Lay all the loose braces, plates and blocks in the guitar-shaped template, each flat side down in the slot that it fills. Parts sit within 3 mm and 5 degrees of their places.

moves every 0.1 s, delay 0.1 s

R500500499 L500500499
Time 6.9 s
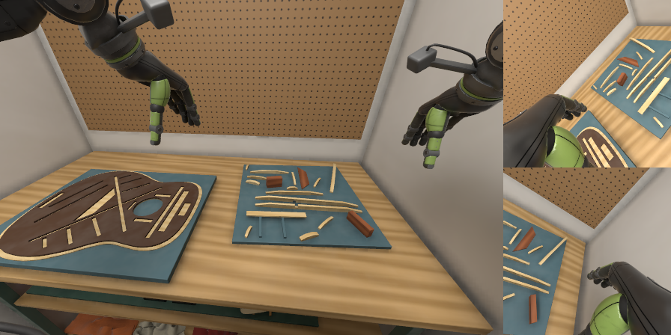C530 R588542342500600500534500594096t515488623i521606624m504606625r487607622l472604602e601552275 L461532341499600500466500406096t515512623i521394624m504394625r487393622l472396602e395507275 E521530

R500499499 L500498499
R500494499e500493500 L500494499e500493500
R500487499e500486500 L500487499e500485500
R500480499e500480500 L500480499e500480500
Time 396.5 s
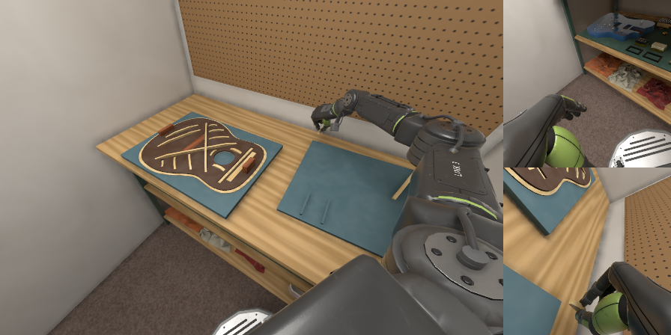C546 R580619426526590534421500562000t515534625i517552626m506544565r490542557l478541552e600564324 L443668233537592512558487420096t515512623i521394624m504394625r487393622l472396602e476600146 E471546

hold
hold
B501500505
B504502519
B509505537
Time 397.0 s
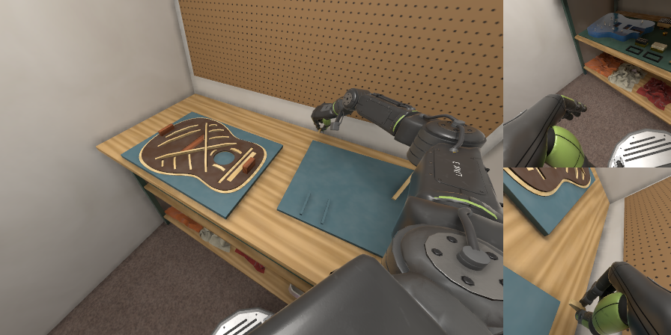C546 R579618427526590534421500561000t515534625i517552626m506544565r490542557l478541552e600563324 L443668233537592512559487420096t515512623i521394624m504394625r487393622l472396602e477600146 E471546

B513507551
B514507554
B513506548
B509504534
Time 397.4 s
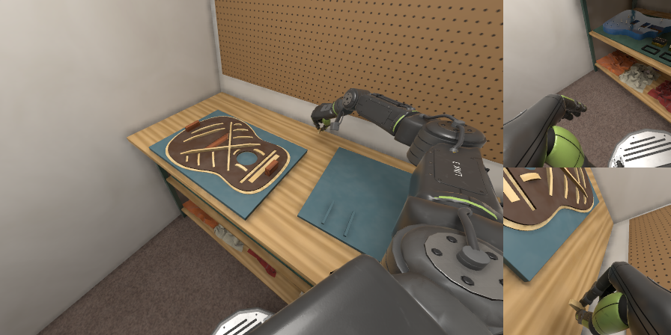C547 R565617428526590535420500560000t515534625i517552626m506544565r490542557l478541552e586562327 L433667231537592512560487421096t515512623i521394624m504394625r487393622l472396602e470599144 E471546

B503502516
hold
hold
R500500499
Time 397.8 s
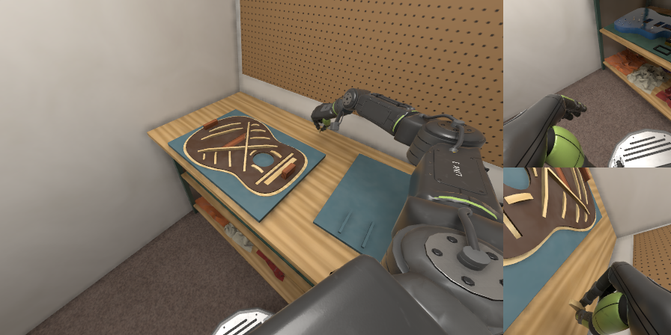C546 R572618422527590534421500562000t515534625i517552626m506544565r490542557l478541552e592563320 L435668228537592512558487420096t515512623i521394624m504394625r487393622l472396602e469600141 E471546

Rt503510497i500498498r500501500
hold
hold
hold
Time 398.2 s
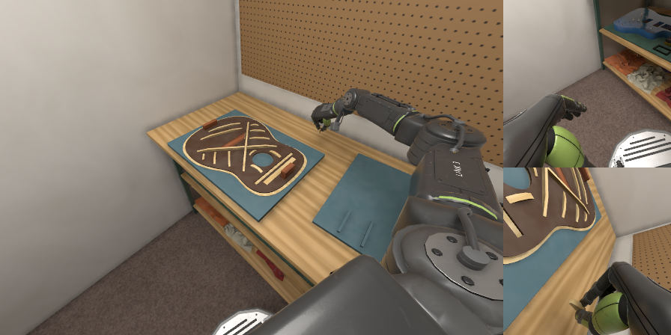C546 R571618423526590534421500561000t516534625i517552626m506544565r490542557l478541552e592563320 L435668229537592512559487420096t515512623i521394624m504394625r487393622l472396602e469600142 E471546

R490500498500498500500
R480500495500497500500
R469500493500495501500
R461501491500493501500
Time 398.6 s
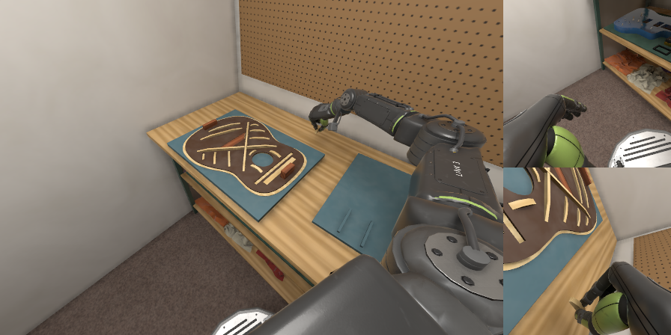C546 R567618422525590535420500559000t516534625i516552626m506544565r490542557l478541552e591563320 L435668229537592512559487420096t515512623i521394624m504394625r487393622l472396602e468600142 E471546

R452501489500492501500
R448501488499492502500
R447500488499491502500
R447501488500490502500t500510497i501497498e488499509
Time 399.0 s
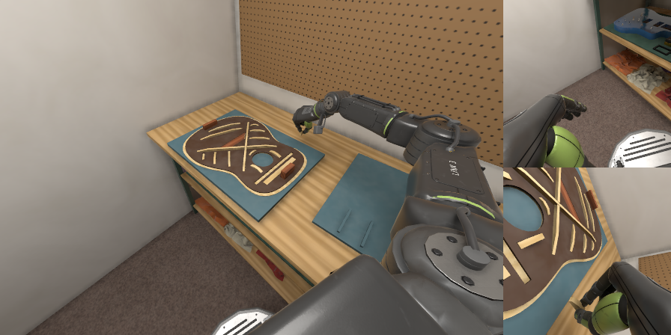C546 R547618418519591537414498550000t517534624i516552626m506544565r490542557l478541552e590564322 L435668229537592512559487420096t515512623i521394624m504394625r487393622l472396602e468600142 E471546

R446501488500491502500
R446500488499491501500
R447500488499491501500
R447501488499491502500
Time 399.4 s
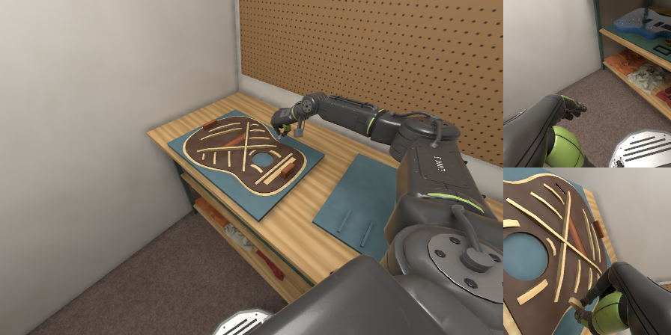C546 R524618413512591539407497537000t516534624i517552626m506544565r490542557l478541552e583564326 L435668229537592512559487420096t515512623i521394624m504394625r487393622l472396602e469600142 E471546

R447501488500491502500
R447501488500491502500e475500512
R447501488499491502500
R447500489499491501500
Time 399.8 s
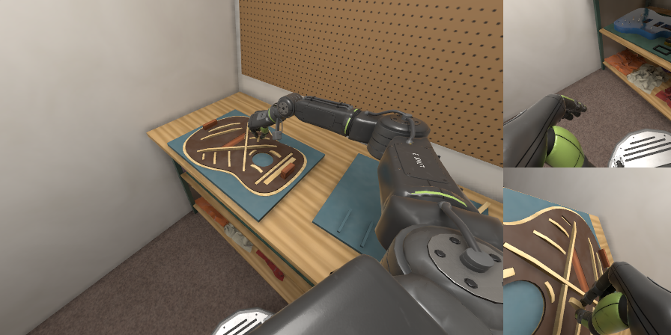C546 R500618407505592539403494525000t516534624i517552626m506544565r490542557l478541552e573565331 L435668229537592512559487420096t515512623i521394624m504394625r487393622l472396602e469600142 E471546

R447500489500491501500
R447500489500491502500
R448501489499491502500
R447502489499491501500e459503505
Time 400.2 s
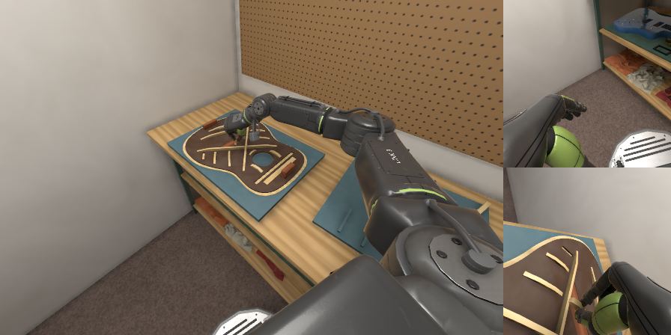C546 R477618403498592539401493511000t516534624i517552626m506544565r490542557l478541552e559567335 L435667229537592512559487420096t515512623i521394624m504394625r487393622l472396602e469600142 E471546

R447504489499491501500e456503503
R449508489500491502500
R459516490500493501500
R470520493500495501500
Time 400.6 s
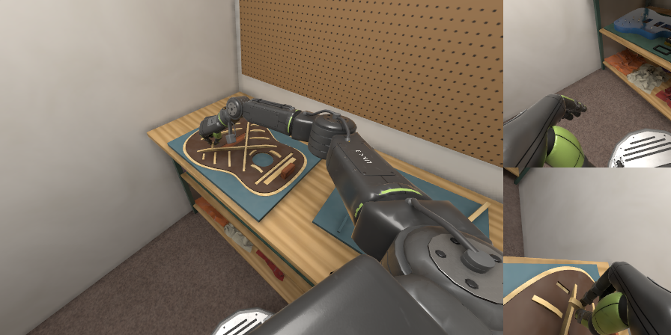C546 R454620398491593536400491498000t516534624i517552626m506544565r490542557l478541552e540570336 L435668229537592512559487420096t515512623i521394624m504394625r487393622l472396602e469600142 E471546

R484520497500497501500
R495517499
R500510500
hold
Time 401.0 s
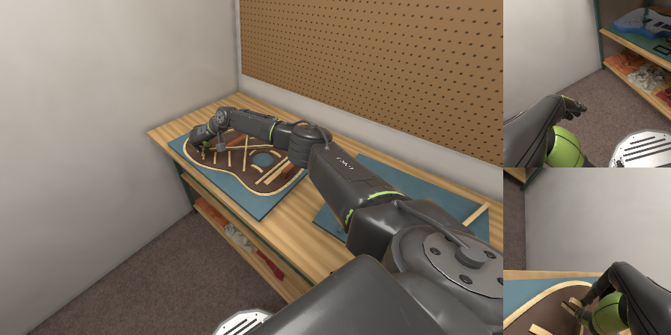C546 R446628396489593535401491493000t516534624i517552626m506544565r490542557l478541552e531575334 L435668229537592512559487420096t515512623i521394624m504394625r487393622l472396602e469600142 E471546

hold
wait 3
R501500500
hold
hold
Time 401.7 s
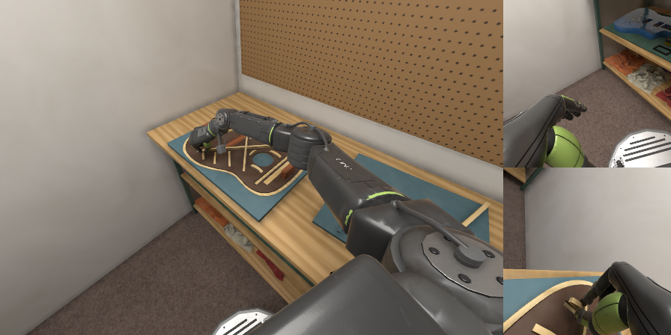C546 R446629396488593535401490493000t516534624i517552626m506544565r490542557l478541552e531576334 L435668229537592512559487420096t515512623i521394624m504394625r487393622l472396602e469600142 E471546

hold
R499503501505498500500t499510498i500497498
R497505503510497499500
R497506503512497499500
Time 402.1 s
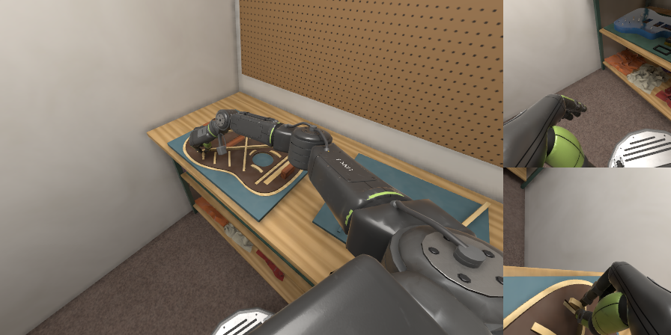C546 R445629397488590542401492490000t515534625i516552626m506544565r490542557l478541552e531576334 L435668229537592512559487420096t515512623i521394624m504394625r487393622l472396602e469600142 E471546

R496505502511497500500
R498506502507498500500
R500507501
R501506500502497500500
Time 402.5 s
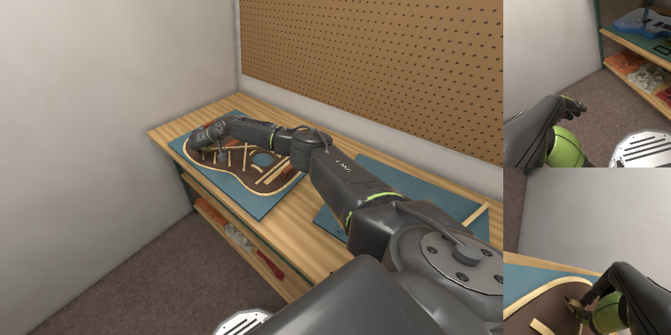C546 R444631398487585551401493486000t515534625i516552626m506544565r490542557l478541552e532577334 L435668229537592512559487420096t515512623i521394624m504394625r487393622l472396602e469600142 E471546

R500504499503495500500
R500504499503503500500e503495502
R500504499502510500500
R501502498502502501500t502510497i501497498
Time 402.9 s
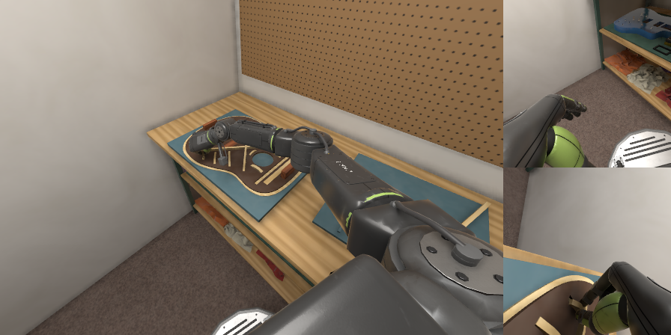C546 R444633398488583554401494487000t514534625i516552626m506544565r490542557l478541552e533578334 L435668229537592512559487420096t515512623i521394624m504394625r487393622l472396602e469600142 E471546

R501501497502492501500
R502502497504494500500
R500502497505502500500
R500502498500506500500
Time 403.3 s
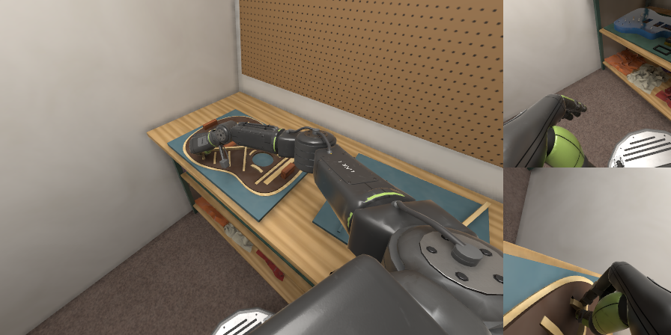C546 R444633397485580558402494483000t515534625i517552626m506544565r490542557l478541552e535578334 L435668229537592512559487420096t515512623i521394624m504394625r487393622l472396602e469600142 E471546

R500501500495505500500
R500502501494499500500
R499501501496494500500
R499501500498496500500
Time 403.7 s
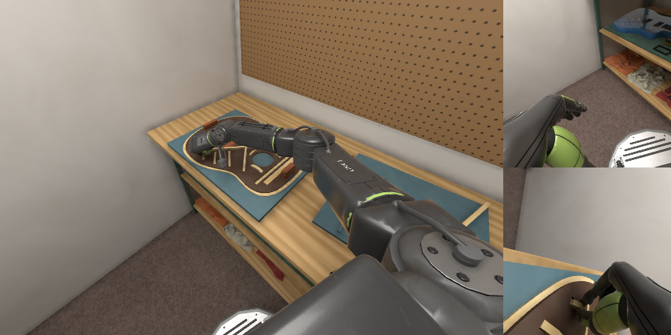C546 R444633397486584553401493485000t515534625i517552626m506544565r490542557l478541552e533578334 L435668229537592512559487420096t515512623i521394624m504394625r487393622l472396602e469600142 E471546

R499501500499501500500
R500501500499502500500
hold
hold
